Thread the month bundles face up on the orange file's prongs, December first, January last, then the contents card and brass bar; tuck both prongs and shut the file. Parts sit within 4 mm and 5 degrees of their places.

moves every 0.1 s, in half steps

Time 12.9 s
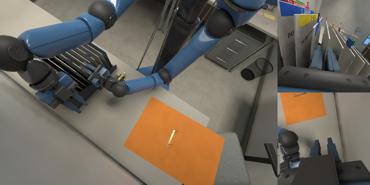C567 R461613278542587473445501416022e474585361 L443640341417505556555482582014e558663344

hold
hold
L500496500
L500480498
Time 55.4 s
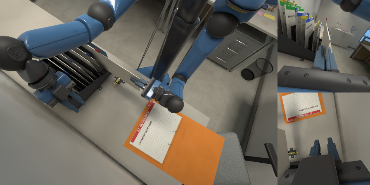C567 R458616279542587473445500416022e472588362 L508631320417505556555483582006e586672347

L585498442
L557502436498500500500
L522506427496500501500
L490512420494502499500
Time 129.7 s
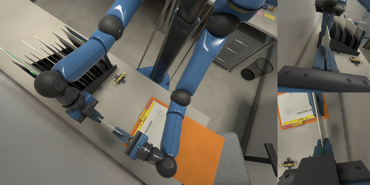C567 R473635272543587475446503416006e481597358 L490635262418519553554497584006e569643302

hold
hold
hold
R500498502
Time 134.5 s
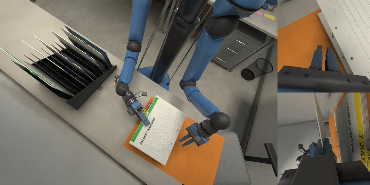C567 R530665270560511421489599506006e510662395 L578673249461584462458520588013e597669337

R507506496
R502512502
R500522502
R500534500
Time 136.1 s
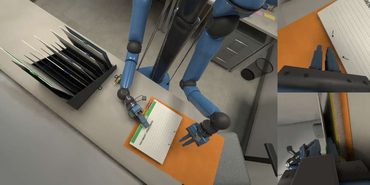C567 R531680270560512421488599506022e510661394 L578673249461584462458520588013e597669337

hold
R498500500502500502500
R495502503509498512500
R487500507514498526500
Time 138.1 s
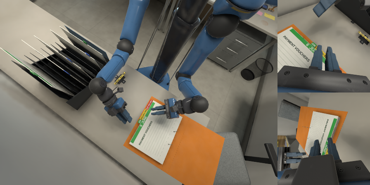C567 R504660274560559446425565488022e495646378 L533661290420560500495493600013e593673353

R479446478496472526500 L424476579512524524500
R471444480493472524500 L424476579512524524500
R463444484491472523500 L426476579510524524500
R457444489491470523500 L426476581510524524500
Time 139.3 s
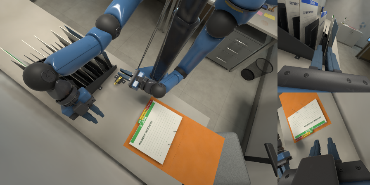C567 R473624272551581470432516428022e478595359 L488647340415512551548481586013e591674360

R457458518490478521500 L444490552505510513500
R461464519490482519500 L447492545504508509500
R470470519491484514500 L453498535
R477478516492488510500 L459500528
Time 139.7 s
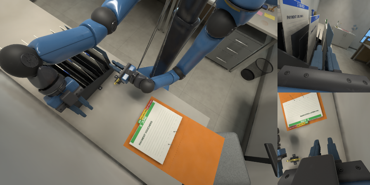C567 R464616276544585471443502418022e475591360 L477646351418505556555482582013e586673359

R488488509495494505500 L477502516
L493500504
hold
hold
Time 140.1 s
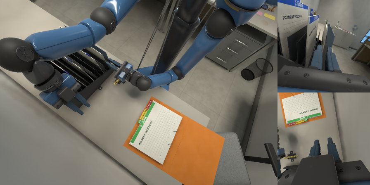C567 R463615277543585470445499417022e474591361 L473646353417505556555482582013e585673358

hold
hold
L482502512
L463502525
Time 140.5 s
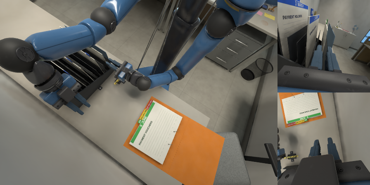C567 R463615277543585470445499417022e474591361 L472646353417505556555482582013e584673358

L448502534
L441502538
L448502534
L461502527
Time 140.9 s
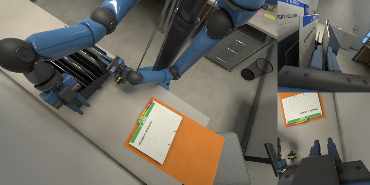C567 R463615277543585470445499417022e474591361 L460647361418505556555482582013e578672358

L479500515
hold
hold
L502500500500500502487
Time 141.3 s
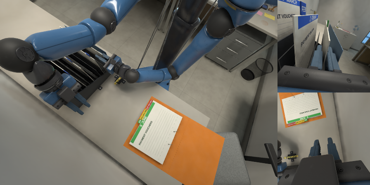C567 R463615277543585470445499417022e474591361 L458647363417505556555482582013e576672358

hold
hold
hold
hold
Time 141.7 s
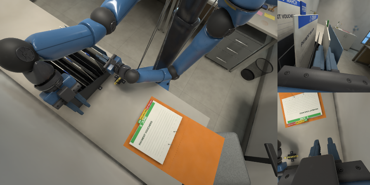C567 R463615277543585470445499417022e474591361 L458647363417505556555483582007e576672358

hold
L500496500
L500480498
L497462497
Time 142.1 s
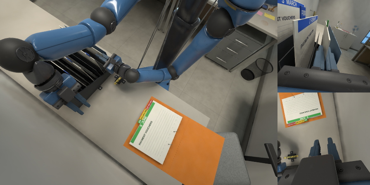C567 R463615277543585470445499417022e474591361 L458644363418505556555482582006e576671357

L497448495
L499442496
L500452498
L500466498
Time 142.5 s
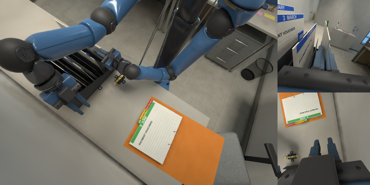C567 R463615277543585470445499417022e474591361 L457634362417505556555482582006e571670355

hold
L500494500
hold
hold
L526498486
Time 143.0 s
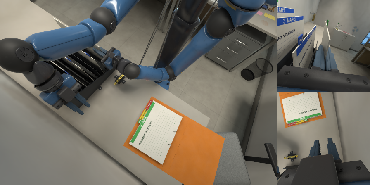C567 R463615277543585470445499417022e474591361 L458632362417505556555483582006e570670355

L552498468
L573498452
L586500445
L592500444
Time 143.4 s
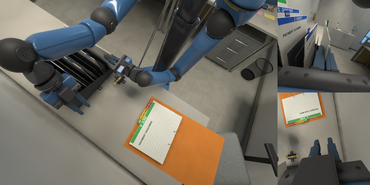C567 R463615277543585470445499417022e474591361 L474633351417505556555483582006e578672355

L593498442
L591498442
L591498442
L591500442
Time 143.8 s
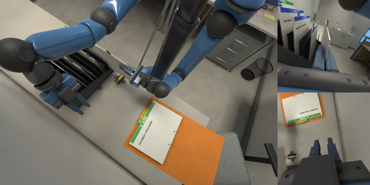C567 R463615277543585470445499417022e474591361 L494633337417505556555482582006e586673355

L591500442
L591498442
L591498442
L591498442
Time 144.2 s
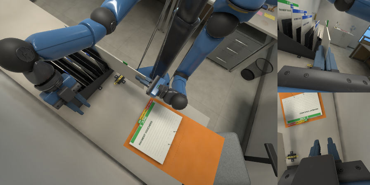C567 R463615277543585470445499417022e474591361 L514633324417505556555482582006e590673353

L587500439
L561502433498500500500
L532504427496500499500
L502506420494500499500
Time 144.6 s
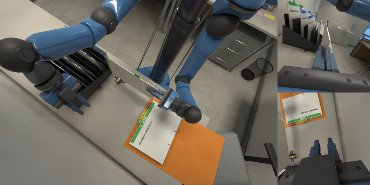C567 R463615277543585470445499417022e474591361 L525633309417507556555484582006e590671344

L480508414494500499500
L461510412491500498500
L449510413491498496500
L441508413491498496500
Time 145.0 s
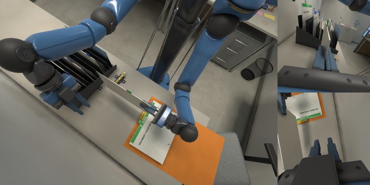C567 R463615277543585470445499417022e474591361 L516636289418512556554488583006e585665327

L435508412489498498500
L430506418489498498500
L429504422491498498500
R501508504502498502500 L432500429492498500500
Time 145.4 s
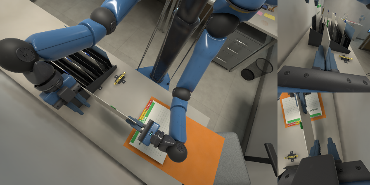C567 R463615277542586471445499417022e474591361 L500637272418517554554494584006e576654312

R499518506506498501500 L437496439492498502500
R500526508506498501500 L446490451
R499526506504498501500 L459486464497498503500
R501518504502498500500 L477490481
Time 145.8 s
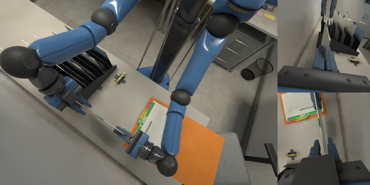C567 R462621279543587475446502416022e475592361 L490635262417518553554498584006e569644303

hold
hold
hold
hold
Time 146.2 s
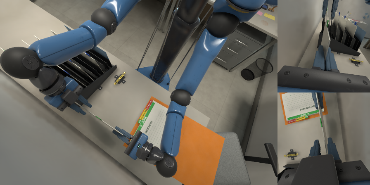C567 R463621279543587475446502416022e475592361 L490635262417518553553498585006e569643302

R509512496503500503500
R516526490503500505500
R526544486
R529554485
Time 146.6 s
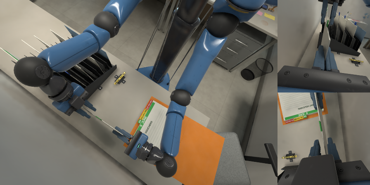C567 R467628276541588476446502416022e477594360 L490635262417518553553498585006e569643302

R524548488
R515532493500500500500
R508516498
hold
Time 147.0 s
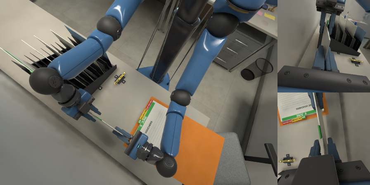C567 R469635275541588476446502416022e479599359 L490635262417518553553498585006e569643302

hold
R500498500500500500478
hold
hold
